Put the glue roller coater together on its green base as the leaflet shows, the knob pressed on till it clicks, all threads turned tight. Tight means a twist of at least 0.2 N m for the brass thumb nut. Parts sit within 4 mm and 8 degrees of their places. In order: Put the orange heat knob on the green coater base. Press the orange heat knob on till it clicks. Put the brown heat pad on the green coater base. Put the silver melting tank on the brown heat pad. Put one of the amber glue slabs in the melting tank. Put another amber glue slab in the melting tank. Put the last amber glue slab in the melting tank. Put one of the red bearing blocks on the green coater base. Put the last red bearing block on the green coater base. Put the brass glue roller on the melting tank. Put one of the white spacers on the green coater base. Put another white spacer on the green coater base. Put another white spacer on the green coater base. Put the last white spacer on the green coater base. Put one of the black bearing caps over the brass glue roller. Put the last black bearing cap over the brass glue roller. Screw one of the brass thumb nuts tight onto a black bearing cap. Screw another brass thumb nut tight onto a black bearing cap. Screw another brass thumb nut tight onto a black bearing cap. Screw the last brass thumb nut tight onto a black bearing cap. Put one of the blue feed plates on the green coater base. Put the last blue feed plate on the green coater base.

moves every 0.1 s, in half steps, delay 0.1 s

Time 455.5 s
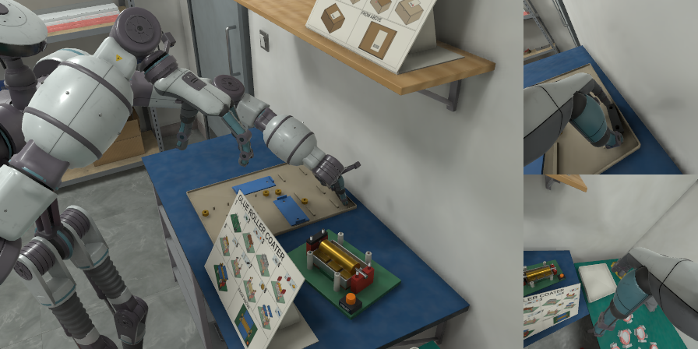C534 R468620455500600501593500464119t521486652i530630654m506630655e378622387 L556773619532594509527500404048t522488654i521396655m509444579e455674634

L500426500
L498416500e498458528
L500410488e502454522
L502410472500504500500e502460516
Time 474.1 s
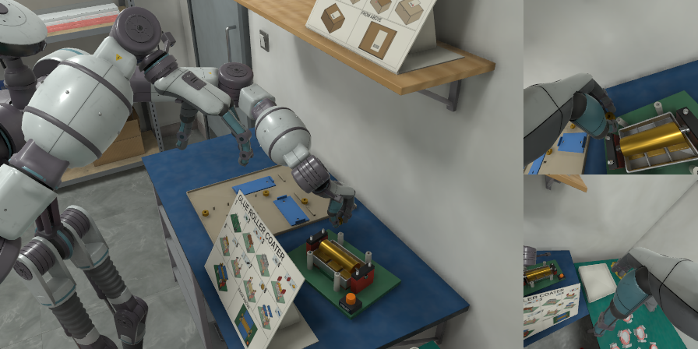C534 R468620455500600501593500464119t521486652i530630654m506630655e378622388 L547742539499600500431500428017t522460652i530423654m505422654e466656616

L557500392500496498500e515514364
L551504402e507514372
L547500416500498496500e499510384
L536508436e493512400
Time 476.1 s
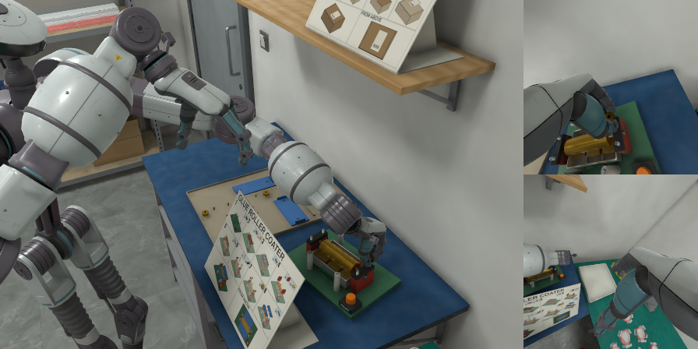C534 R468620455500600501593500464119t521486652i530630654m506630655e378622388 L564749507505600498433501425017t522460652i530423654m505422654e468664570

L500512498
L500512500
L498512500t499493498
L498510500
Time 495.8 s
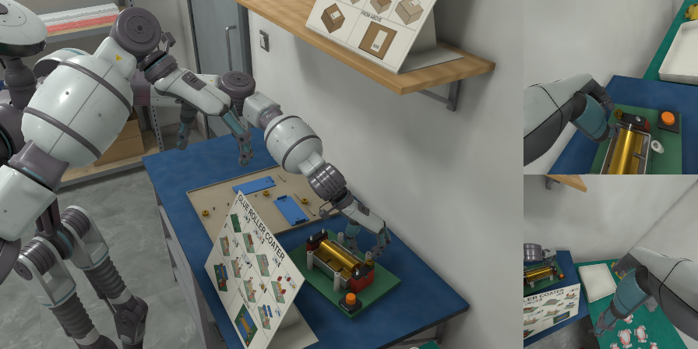C534 R468620455500600501593500464119t521486652i530630654m506630655e378622388 L560747514500600500402500518034t522469653i530415654m506415654e467659609

L431498610500480502500e467486612
L429500611500478502500e461490608
L429500611500476502500e457490604
L429502613500474502500e453490598
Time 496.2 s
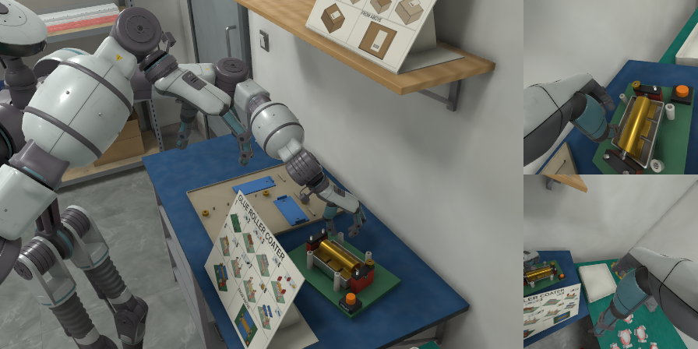C534 R468620455500600501593500464119t521486652i530630654m506630655e378622388 L545746537501600500400501504034t522469653i530415654m506415654e460657633

L429502613500474502500e449490594
L429500613502474502500e445488590
L429502613502474504500e441488584
L429502611500474504500e437486582
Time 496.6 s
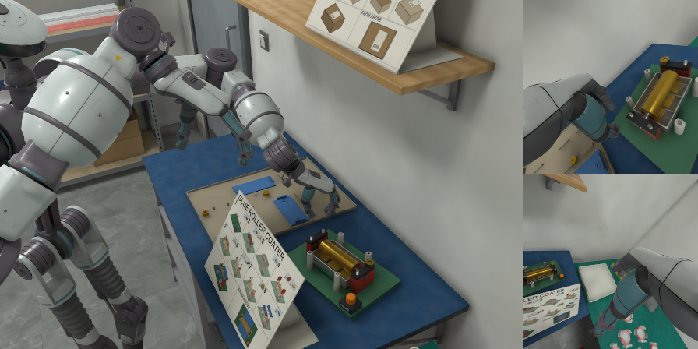C534 R468620455500600501593500464119t521486652i530630654m506630655e378622387 L530746561501600499401501484034t522469653i530415654m506415654e449654654

L429502613500474502500e435484580
L427506613502474502500e433486576
L431502614502476502500e427484571
L431498611502476502500e423478569
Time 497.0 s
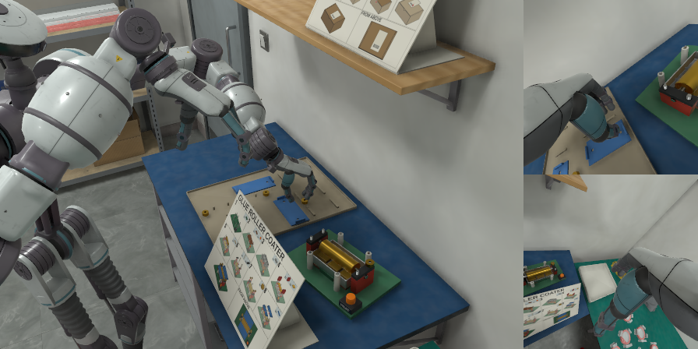C534 R468620455500600501593501464119t521486652i530630654m506630655e378623387 L514747585501600499406501466034t522469653i530415654m506415654e434651671

L429500613502476504500
L427504613500478504500
L433502610500480502500
L437512602500482502500
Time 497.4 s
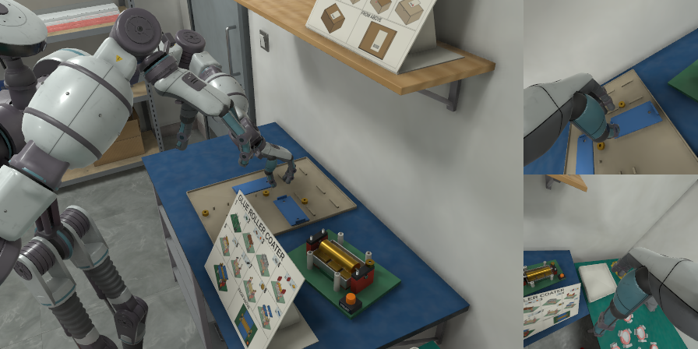C534 R468620455500600501593500464119t521486652i530630654m506630655e378622387 L499747610500600499413500450034t522469653i530415654m506415654e416647686

L445524586502484502500
L458536568502490500500
L472544546500496500500
L482546528
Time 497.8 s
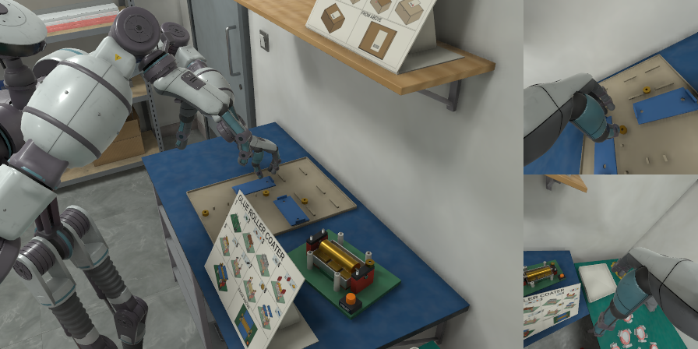C534 R468620455500600501593500464119t521486652i530630654m506630655e378622387 L487751629500600500420500441034t522469653i530415654m506415654e402642694

L492540514
L496534506
L498526504
hold
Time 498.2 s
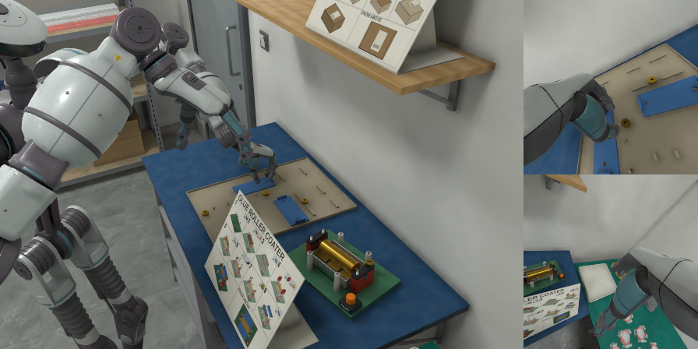C534 R468620455500600501593500464119t521486652i530630654m506630655e378622387 L484760633500600499420500440034t522469653i530415654m506415654e402643694

hold
hold
L504514490t500503500i500497500m500497500
L506530482
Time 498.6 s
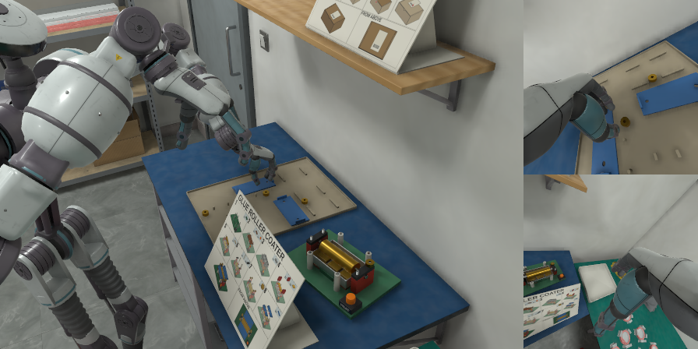C534 R468620455500600501593500464119t521486652i530630654m506630655e378622388 L484762633500600500420500440034t522469653i530415654m506415654e403644694

L508544480
L508550480
L506546488
L502534496
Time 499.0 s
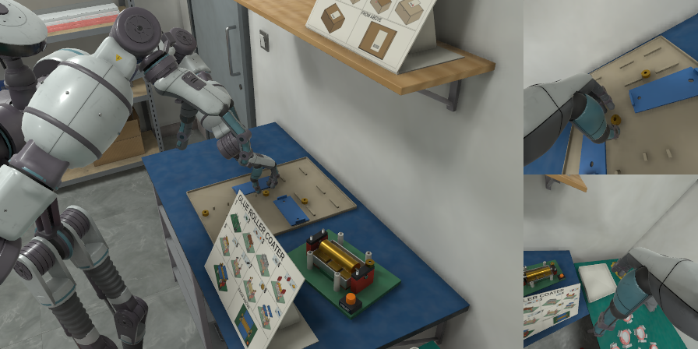C534 R468620455500600501593500464119t521486652i530630654m506630655e378622388 L485770629500600500420500440040t521472653i530412654m506412654e410648690

L498518500
hold
hold
hold
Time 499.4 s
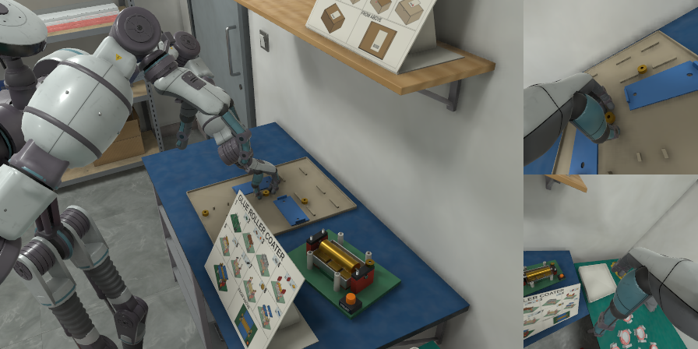C534 R468620455500600501593500464119t521486652i530630654m506630655e378622388 L486775629500600500420500440040t521472653i530412654m506412654e412650688

hold
hold
Lt500496500i500503500m500503500
Lt500493500i500506500m500506500
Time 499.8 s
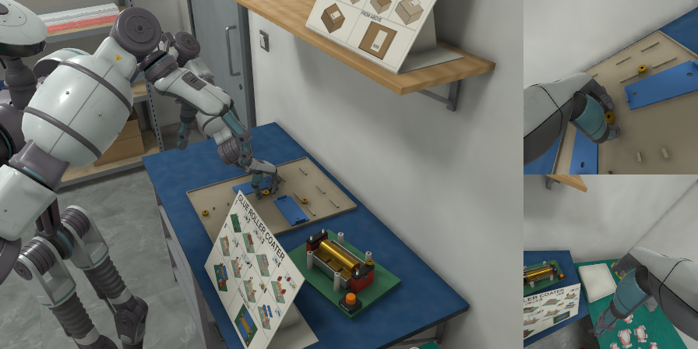C534 R468620455500600501593500464119t521486652i530630654m506630655e378622388 L486775629500600500420500440040t521472653i530412654m506412654e412650688

Lt500490500i500510500m500509500
L500502500t500490500i500511500m500510500
Lt500499500i500502500m501500500
Lt500496499i500504499m500501500
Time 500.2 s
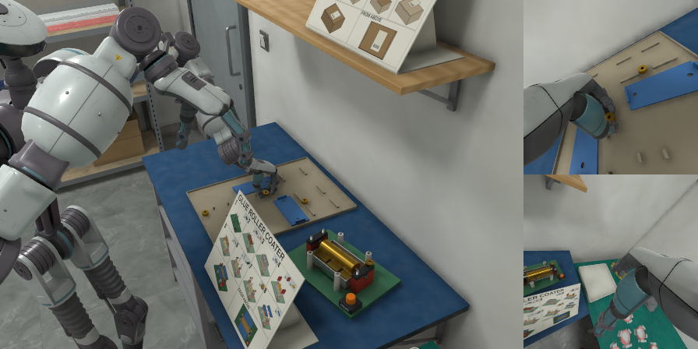C534 R468620455500600501593500464119t521486652i530630654m506630655e378622388 L486775629500600500420500440020t522462653i530421655m506422654e412650688

Lt501493498i500505498m500502499
Lt501491498i499507498m500504499
hold
Lm500503499
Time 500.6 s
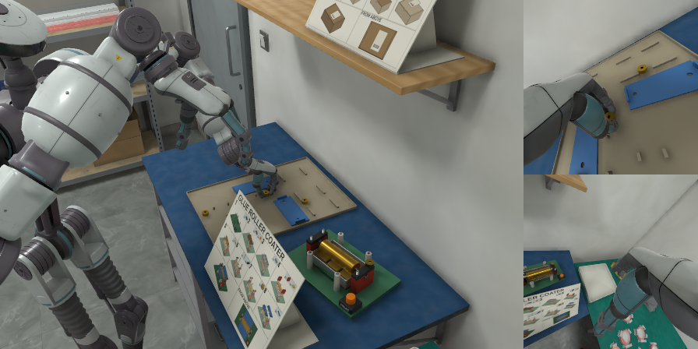C534 R468620455500600501593500464119t521486652i530630654m506630655e378622387 L485775629500600500420500440017t522459652i530423654m506421654e412650688

Lt500497499i500502499m500502499
hold
Li500502500
Lm500502500
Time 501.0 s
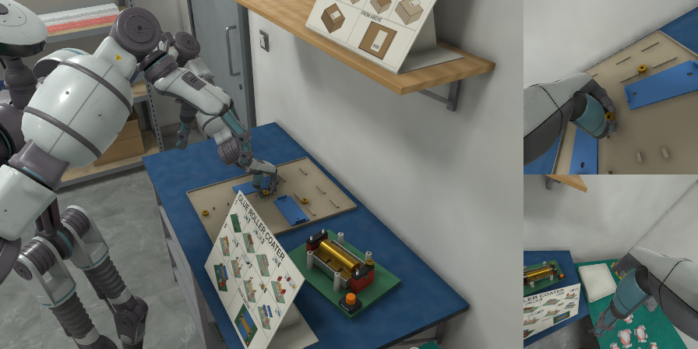C534 R468620455500600501593500464119t521486652i530630654m506630655e378622388 L486775629500600500420500440017t522460652i530423654m506421654e412650688

hold
L498502500
hold
Lt499495499i500503499
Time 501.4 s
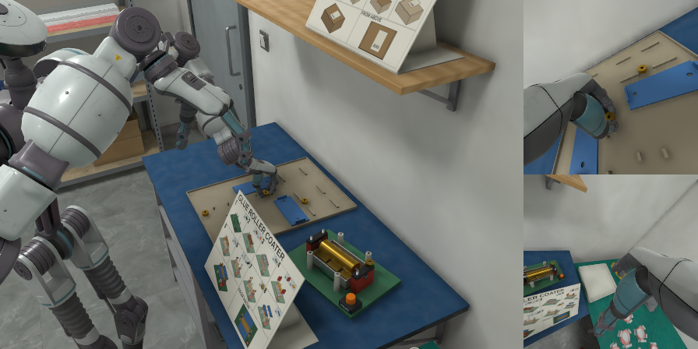C534 R468620455500600501593500464119t521486652i530630654m506630655e378622388 L485775629500600500420500440017t522460652i530423654m506422654e412650688

Lt499494499i500504499m500503499
Lt500493499
L500498500t500493498i500504499
L500476500t500493498i500505499m500504499
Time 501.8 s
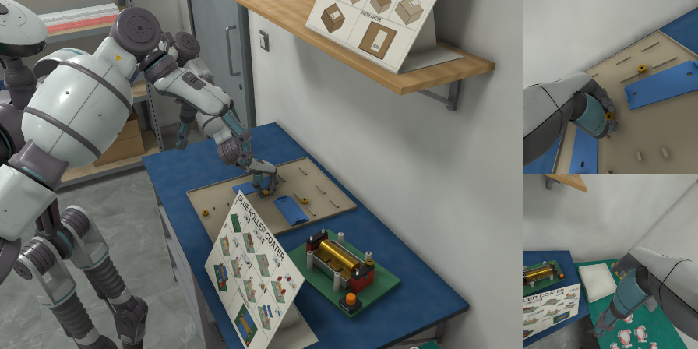C534 R468620455500600501593500464119t521486652i530630654m506630655e378622388 L485775628500600500420500440016t522459653i530423654m506422654e412650688

L500448500
L502424500t500494499i500504499
L500414500t500495499i500503499
L502408496502500500500t500494499
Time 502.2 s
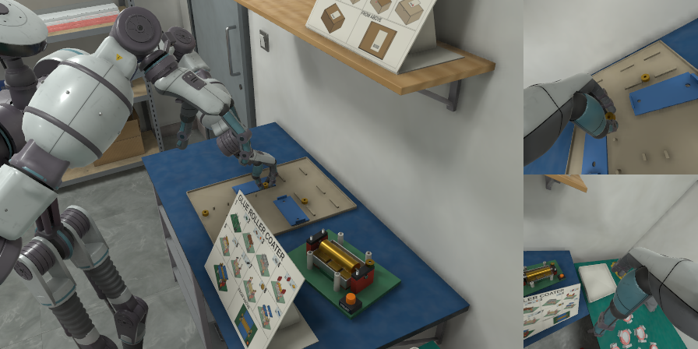C534 R468620455500600501593500464119t521486652i530630654m506630655e378622388 L485763629500600500420500440016t521460653i530424654m505422655e408647691

L508406488t500492498i500504499
L520420466
L534440442500502500500t500491498i500505499m501505499
L549470416500506502500e570518461
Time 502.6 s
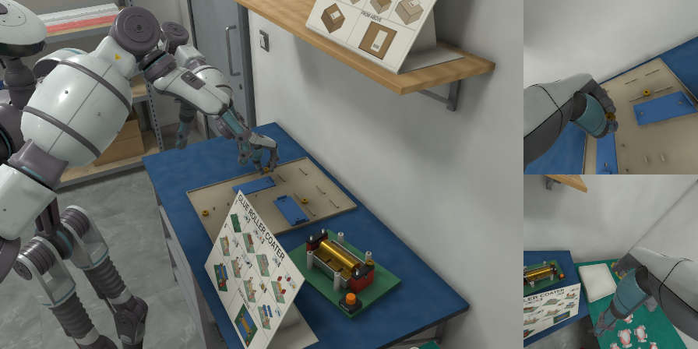C534 R468620455500600501593500464119t521486652i530630654m506630655e378622388 L488744624501600500420501440016t521460653i530424654m505422655e403642694

L559490396500506502500
L569496382500506500500
L567500382502506500500
L563502386500506500500
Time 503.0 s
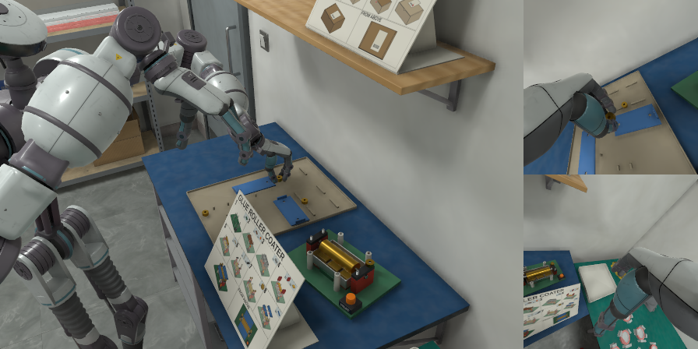C534 R468620455500600501593500464119t521486652i530630654m506630655e378622388 L501741602500600500417500444016t521460653i530424654m506422655e421647683

L563500386500508498500e589520415
L563500388500508498500e585516411
L563500386500506498500e579516407
L561502388500506500500e569518406
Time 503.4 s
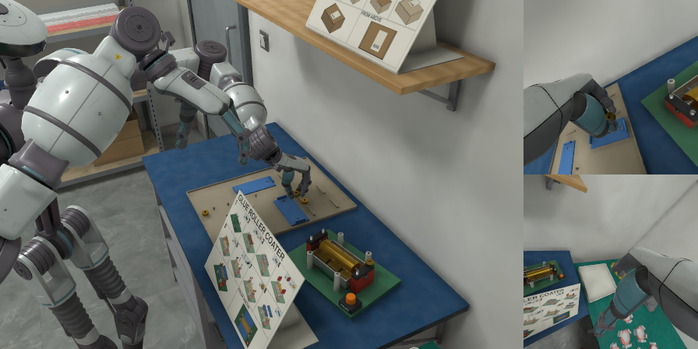C534 R468620455500600501593500464119t521486652i530630654m506630655e378622388 L515742577500600501415500448016t521460653i530424654m506422655e441652664

L563498392500506498500e561514408
L555500406500504498500e551512414
L545504418500504498500e541514424
L536508436e528512440
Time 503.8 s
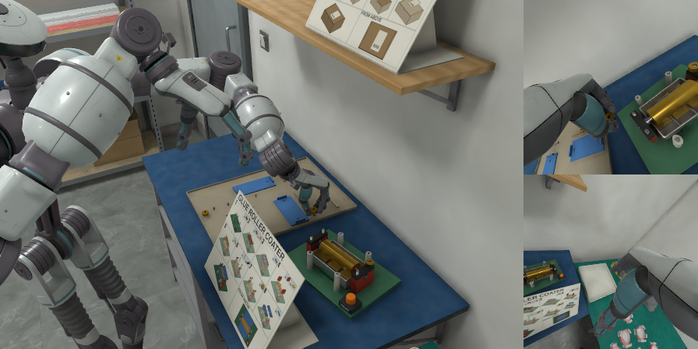C534 R468620455500600501593500464119t521486652i530630654m506630655e378622388 L528742555500600501413500451016t521460653i530424654m506422655e455655644

L524520454498502498500e520514454
L514528476
L506524490
L502514498
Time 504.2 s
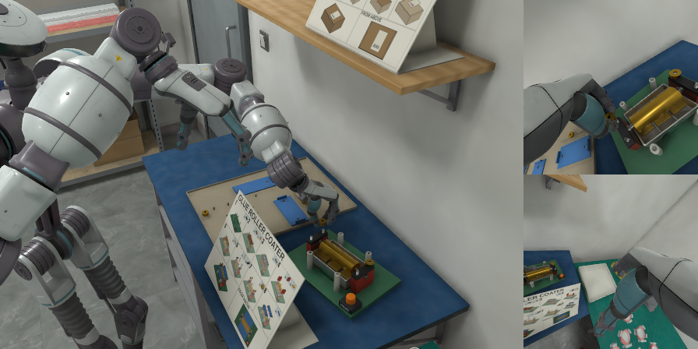C534 R468620455500600501593500464119t521486652i530630654m506630655e378622388 L533746546500600501412500452016t521460653i530424654m506422655e460658633

hold
hold
Lt501491498i499504499m500505498
hold
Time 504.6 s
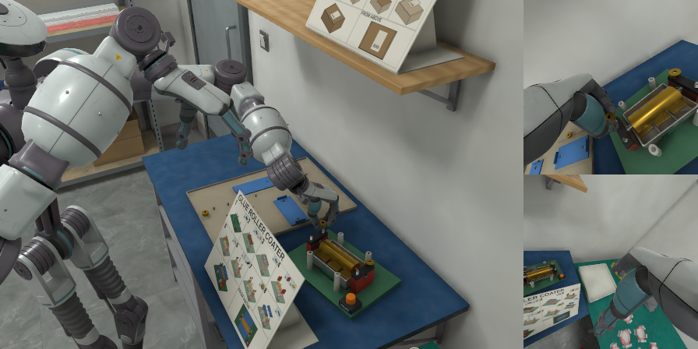C534 R468620455500600501593500464119t521486652i530630654m506630655e378622388 L533747546501600500412501452016t521460653i530424655m506422655e460659633

hold
hold
L500504502502500500500t501493498i500504499
L500508502i500503499
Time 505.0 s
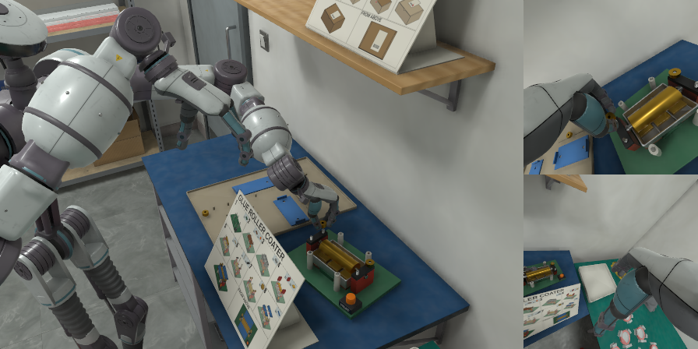C534 R468620455500600501593500464119t521486652i530630654m506630655e378622387 L533747546501600500412501452016t522459653i530424655m506422655e460659633

L500512502m500504498
L502512502502500500500t500493498
L502512502t500492498i500504499m500504498
L500510502t500491497
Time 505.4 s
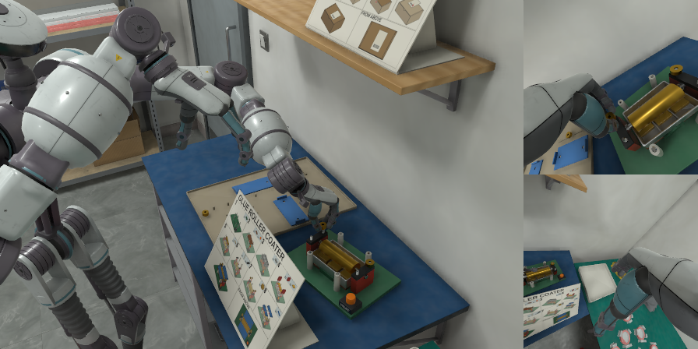C534 R468620455500600501593500464119t521486652i530630654m506630655e378622387 L533750547501600502412501452016t522460653i530424655m505423655e460660632

L500510502m501505498
L500510500
L500512500
L500512500
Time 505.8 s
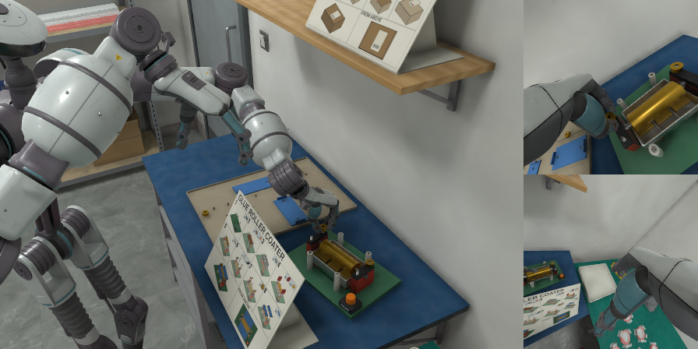C534 R468620455500600501593500464119t521486652i530630654m506630655e378622388 L533752547501600502412502452016t522459653i530423655m506422655e460662632

L498510500
L498506500
L500500500
hold
hold
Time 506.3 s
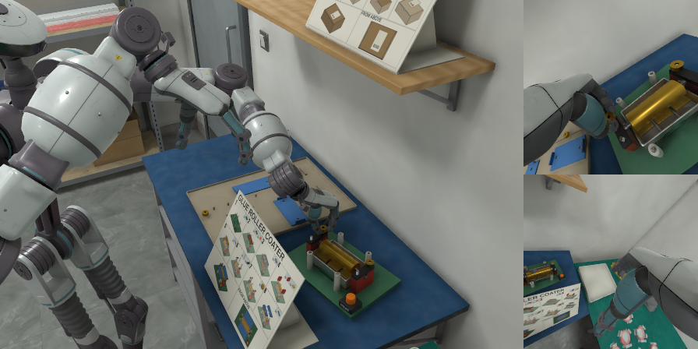C534 R468620455500600501593500464119t521486652i530630654m506630655e378622388 L533753547501600502412502452016t522459653i530423655m506422655e460662631

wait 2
Lt499492498i500505498
L494500510t499496499i500503499m500503499
L484498532498500502500t500499500i500501500m500501500
L474498532496500502500t499500500i499500500m500499500
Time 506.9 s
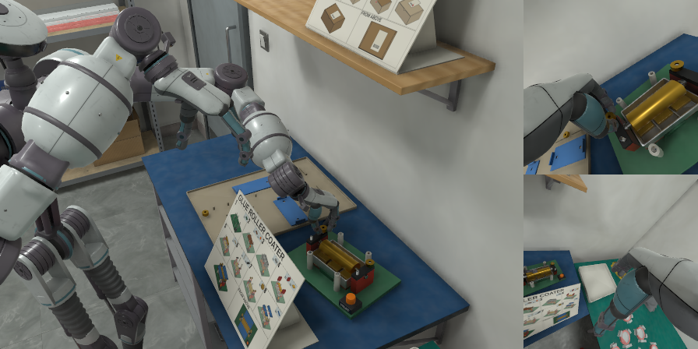C534 R468620455500600501593500464119t521486652i530630654m506630655e378622387 L533753547501600502412502453016t523459653i530423655m506422655e460662632

L470500506t499500499i499502499
L484498464t500502500i500503499m500497500
L519500432i500506499e524504438
L543500430t500503500i500510498m500498500e527502432
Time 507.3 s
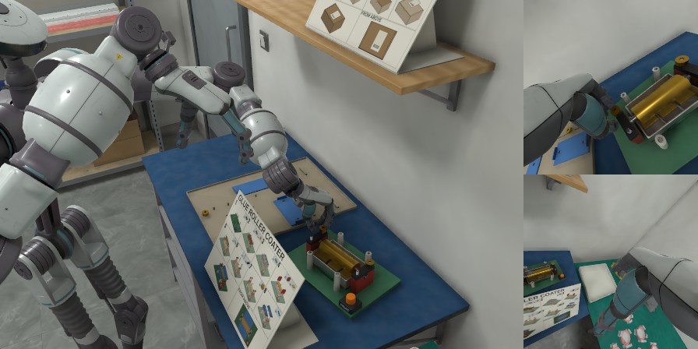C534 R468619456500600501593500464119t521486652i530630654m506630655e378622388 L529753549500600500412500452023t522460653i530411657m506421655e458663635

L550498462i500510498
L534502510i500501499m501506498
L508498558t500501500i500498500
L478496578t499501500
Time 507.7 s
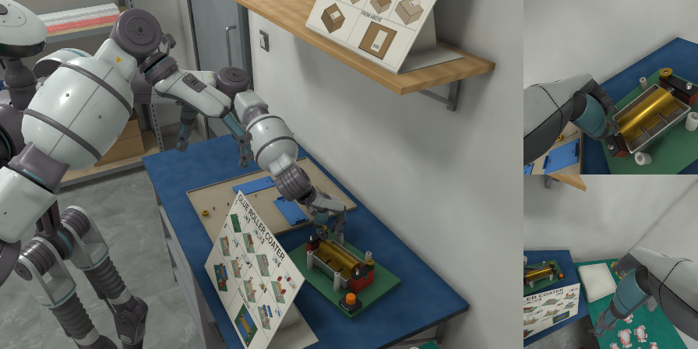C534 R468620454500600501593501463119t521486652i530630654m506630655e378622387 L538753542499600501412500452022t522463653i530422654m506419655e461663626

L452498568t499502500e474488568
L448502538t490496499e482490546
L462502484e500500502
L490500442t499499500
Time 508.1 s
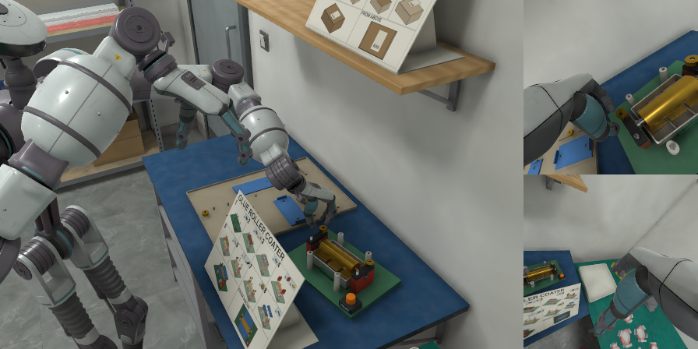C534 R468620456500600501593500464119t521486652i530630654m506630655e378623387 L530753555500600500412500452026t522466653i530419655m506419654e456661639

L521502422
L543502424500502502500i501506499
L550502456i500511498
L538500498t501500500i500503499e506496486
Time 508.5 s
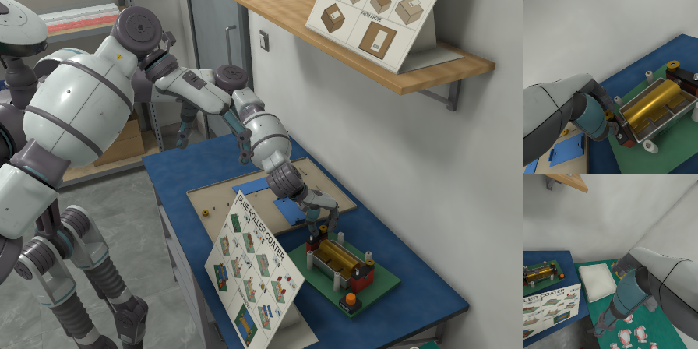C534 R468620456500600501593500464119t521486652i530630654m506630655e378622388 L534753543500600501412500452029t521465653i530417655m505413656e461663629

L514498550e490486534
L486498574i500499500
L458502570
L448504546t492496499
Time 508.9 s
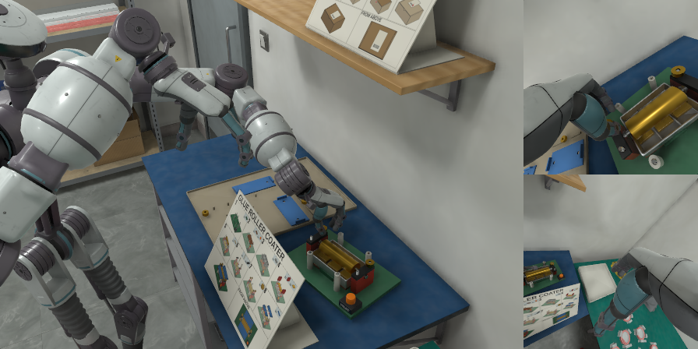C534 R468620454500600501593500463119t521486652i530630654m506630655e378622387 L537753548500600500412500453028t528468654i530420654m506419654e459662632

L458500498
L482500450t499499500e514502468
L515502422e529504434
L541500420e531508426
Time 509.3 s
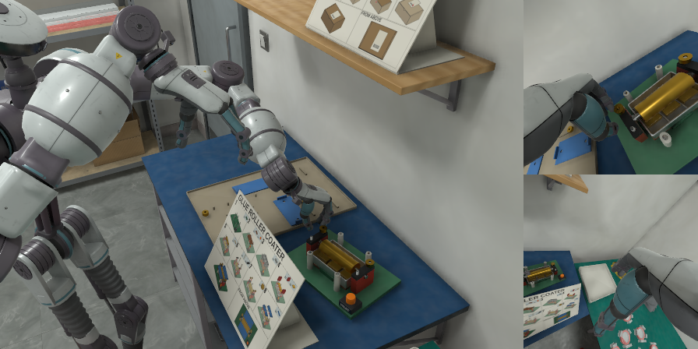C534 R468619456500600501593500464119t521486652i530630654m506630655e378622388 L528753551500600500412500452026t521465653i529416655m506420654e457662637

L551502444i501511498e523506442
L542502486
L522498542i500501500m500504499
L492498572i500499501m500501500
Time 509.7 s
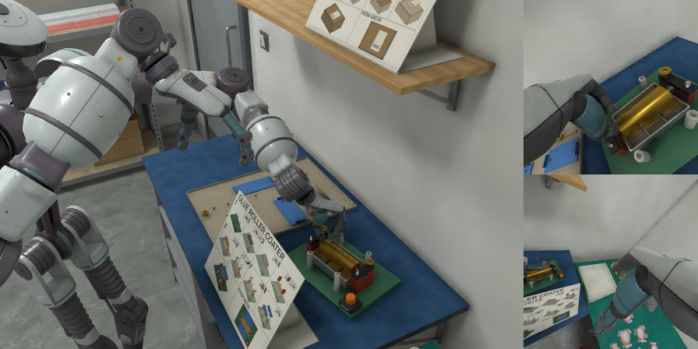C534 R469620454500600501593500463119t521486652i530630654m506630655e378622387 L538754541499600501412500453025t521465653i530420654m506419654e462663626

L460500574
L446502552m500499500e476490558
L454502510t493494499e490492524
L476500460t499498500e510502478
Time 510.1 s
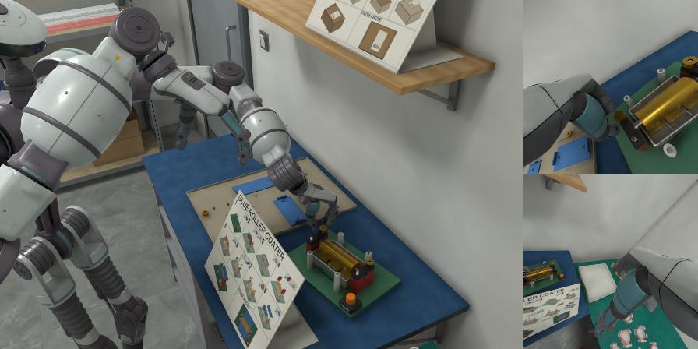C534 R468620455500600501593500464119t521486652i530630654m506630655e378622387 L531753554500600500412500452027t522467653i530419655m506420654e456662639

L509502426e524510440
L535502422t501500500e531512428
L551500436i501510498e525506436
L546502476i500507498m501506499
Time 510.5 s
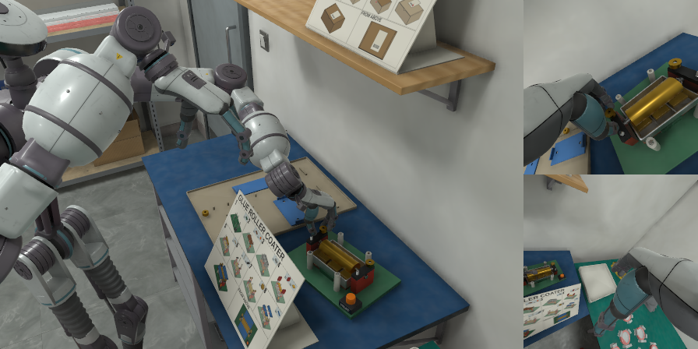C534 R468620456500600501593500464119t521486652i530630654m506630655e378622388 L532753545500600501413500452030t521465653i530415656m505413656e460663630

L528498530i500501500m501507499
L496498568i500499500m500502500
L464500578
L452500558m500499500e476488562
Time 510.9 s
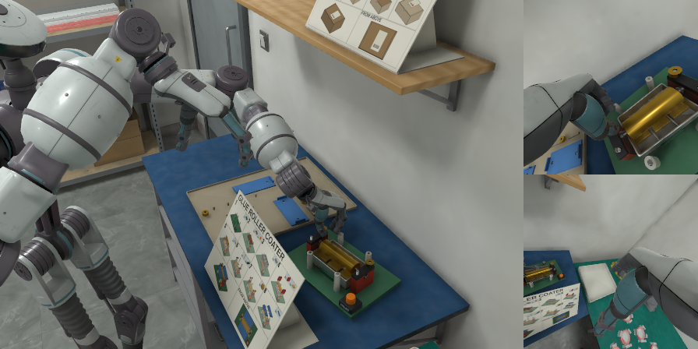C534 R468620454500600501593500463119t521486652i530630654m506630655e378622387 L537753547499600500412500453026t525466654i530420655m506420655e460663631

L452502520t493494499e488492532
L470500466t498498499e506502488
L501500430t500499500e522508448
L527500426t501500500e527508434
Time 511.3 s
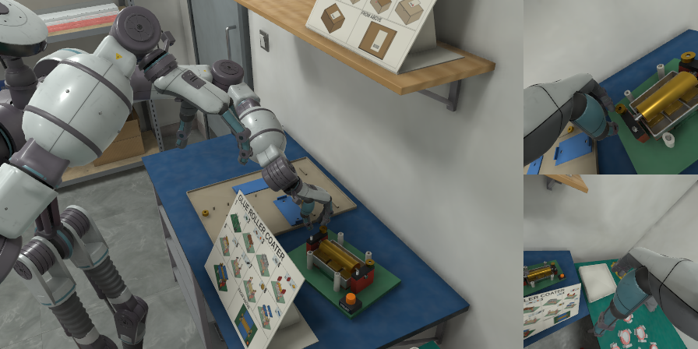C534 R468620456500600501593500464119t521486652i530630654m506630655e378622388 L528754552500600500412500453025t520465653i530418655m506419655e457662638

L542500444i501509499e520506444
L538500472i500510498e512504468
L518500488i500503500m501507498e506502486
L504500498i500499500m500503499
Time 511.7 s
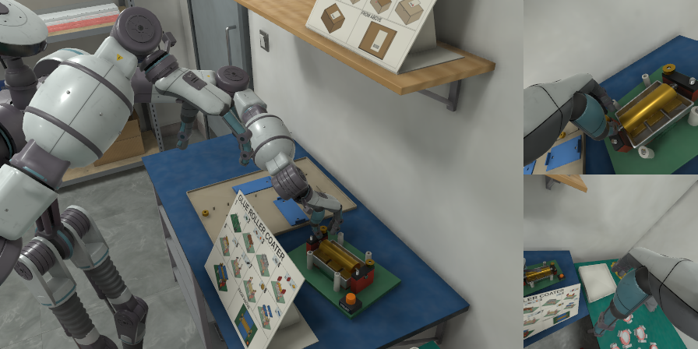C534 R468620455500600501593500464119t521486652i530630654m506630655e378622388 L536754542499600500412500452026t521465653i530420654m506417655e461663627

hold
Li500499500m500499500
hold
hold
